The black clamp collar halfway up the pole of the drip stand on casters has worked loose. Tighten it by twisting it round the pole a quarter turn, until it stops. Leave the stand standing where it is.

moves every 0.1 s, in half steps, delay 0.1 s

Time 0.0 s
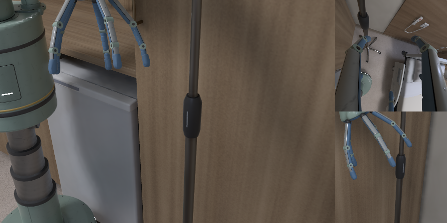C532 R461585425508590457403497476182t500400692i595469692m559581692r441581692l405469692e409495476

hold
Ri504499499l496499499
Ri515495493l485495493
Ri527491486l473491486
Ri530490483l470490483
Ri526491482l474491482
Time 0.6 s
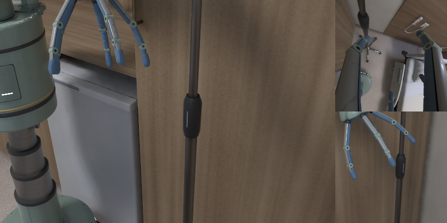C532 R461585425508590457403497476182t500400691i615463682m559581692r441581692l385463682e409495476

Ri518494486l482494486
hold
hold
hold
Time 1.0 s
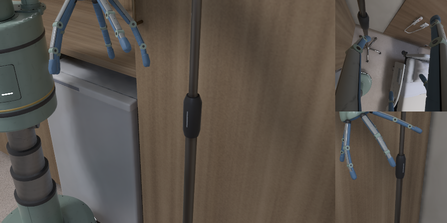C532 R461585425508590457403497476182t500400691i639455665m559581692r441581692l361455665e409495476

hold
Re505492503
hold
Rt500502500m499499500r501499500e506488506
R495504493498494499500t500507500m496494500r504494500
R491508484493486496500t500512500m493491500r507491500
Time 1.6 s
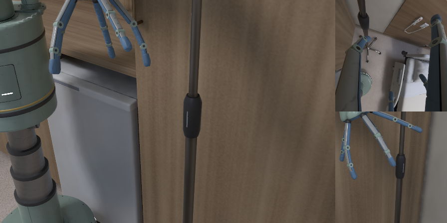C532 R461585425508590457403497476182t500401692i639455665m558580692r442580692l361455665e410493476

R488510473490478492500t500511500m493491500r507491500
R481514464488472489500t500508500m494491500r506491500
R480516462488468489500t500506500m494491500r506491500
R478516461489466487500t500505500m494491500r506491500e430508473
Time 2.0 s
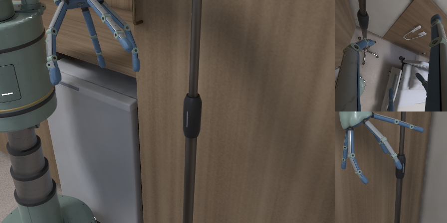C532 R459587419518586453407499462159t500414692i639455665m550569692r450569692l361455665e402494473

R478516461489468487500t500506500m494491500r506491500e431514471
R476520464489466487500t500507500m494492500r506492500e429522467
R477524467492466486500t500508500m498497500r502497500e430526466
R476530473493466487500t500508500m498497500r502497500
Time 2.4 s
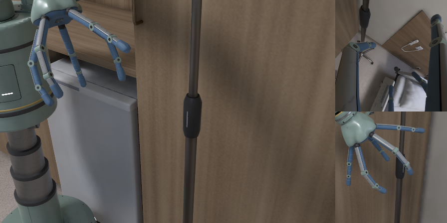C532 R456590411536580452419501441136t500422692i639455665m542558692r458558692l361455665e388497467

R490530485493466487500t500499500i499500501m498498500r502498500l501500501
R507530504493464487500t500512501i494502505m490486500r510486500l506502505
R520524513494466490500t500501500i499500500m500499500r500499500l501500500
R527516517496468491500t500507500i500500499m498498500r502498500l500500499e531496485
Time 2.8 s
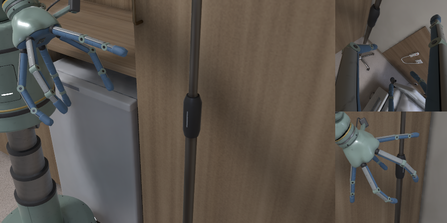C532 R455596409554573459437504423123t500428692i637455666m538553692r462553692l363455666e378504460

R530514516499468493500t500497499i504499497m505507500r495507500l496499497e543494485
R532514516498466495500e545502481
R537512516498464495500
R541510513497464496500
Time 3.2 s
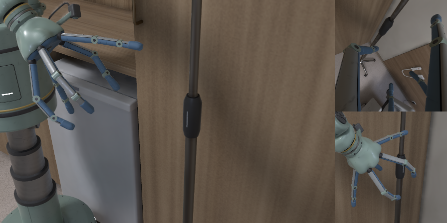C532 R462599413566570472457504410122t500432692i639455665m539554692r461554692l361455665e386503457

R542506507498462499500
R540506506498462499500
R540508506498464499500
R541506504497464501500
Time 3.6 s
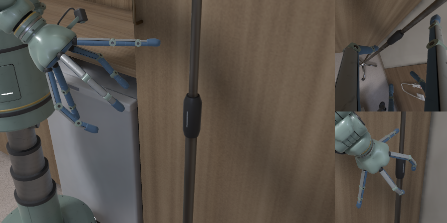C532 R471601417571570491483504401124t500431692i638455666m540555692r460555692l362455665e397506452

R541504504495466502500
R537504502495470502500
R529502502497476501500
R521502503498484499500
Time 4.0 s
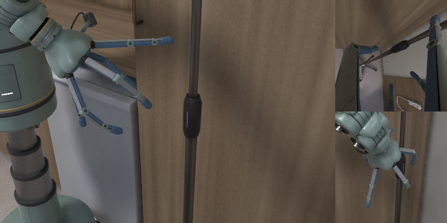C532 R479602419570571506508501400124t500431692i638455666m540555692r460555692l362455666e404511447

R514500499498490499500
hold
R500502500
R499502502500500500500
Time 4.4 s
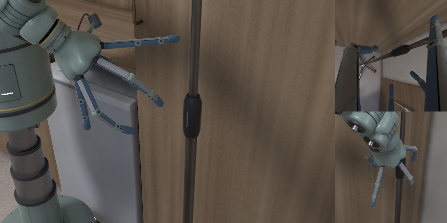C532 R482602420569572512517500401124t500431692i638455666m540555692r460555692l362455666e406513445

hold
R508504502t500510500m498497500r502497500
R527512506t500516500m494492500r506492500
R547518510499500502500m494491500r506491500
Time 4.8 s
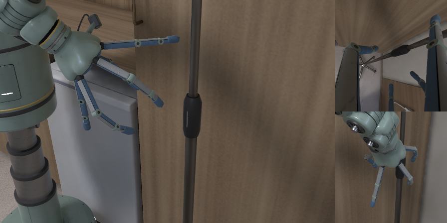C532 R483603420569572512517500401123t500433692i638455666m540555692r460555692l362455666e407514445

R563526514t500506500m493491500r507491500
R572528515499500502500m493491500r507491500
R574528511t500501500m493491500r507491500
R569528511t500506500m493490500r507490500
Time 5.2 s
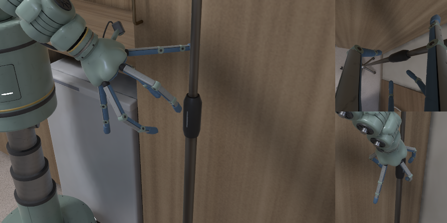C532 R495608423567573513518501402095t500446692i638455666m532543692r468544692l362455666e416519446

R559522510t500511500m493490500r507490500
R543516505t500512500m493490500r507490500
R528512504t500512500m492489500r508489500
R518506501t500512500m492489500r508489500
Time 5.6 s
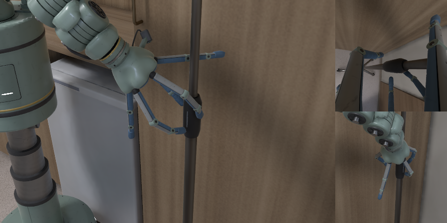C532 R507613425567573513518501402068t500456692i638455666m523531692r477531692l362455666e424527446

R509500500t500512500m492489500r508489500
Rt500513500m493490499r500499499
R501500503t500512500m499499499
Rt500502499m496495498r505493498
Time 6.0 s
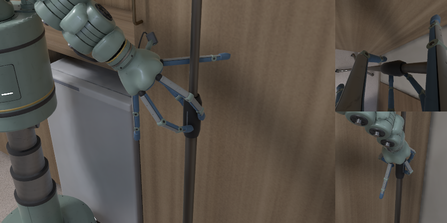C532 R510614425567573512517500401044t500472692i638455666m516521693r482524693l362455666e425528446

Rt500511495i497501503m489486494r512483495l503501503
Rt500525487i493502506m481474487r521471488l507502506
Rt500537480i489503509m475466481r526464481l511503509
Rt500536481i490503508l510503508
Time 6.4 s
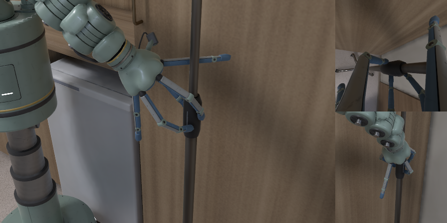C532 R510614425568573512517500401037t500478690i635456668m514520692r483523692l364456668e425528446

R500498504500504500500t500535482i491503507l509503507
R499498506500514500500i491503507l509503507
R498498508500524500500i490503507l510503507
R500498509500532500500i490503506l510503506
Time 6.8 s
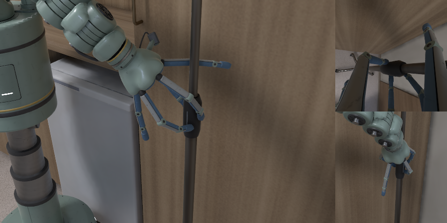C532 R510614425568573508513499401036t500479689i623460678m514519692r484522692l377460678e426526449

R500498509500538500500
R500498509502540501500i494502504l507502504
R500498509502540501500i493502504l507502504
R501498510500540500500e525480562
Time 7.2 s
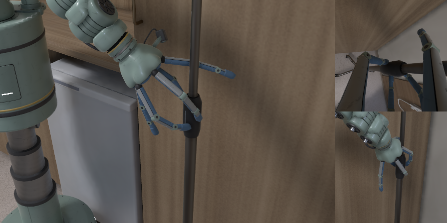C532 R510614425568573491487499401036t500478689i613463685m514519692r484522691l387463685e430521459

R501498510500542500500i498501501l504501502
R501498510500542500500i499500500l502501501
R501498510500540500500
R501498510500540500500
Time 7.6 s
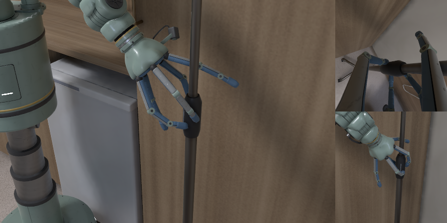C532 R510614424562573471459499409036t500478689i608465688m514519692r484522691l393465688e436518471

R501498510500540500500i497501501l502501500
R504498509501542498500
R504498509501542498500i496501501r524466483l502501501
R504498509501540498500
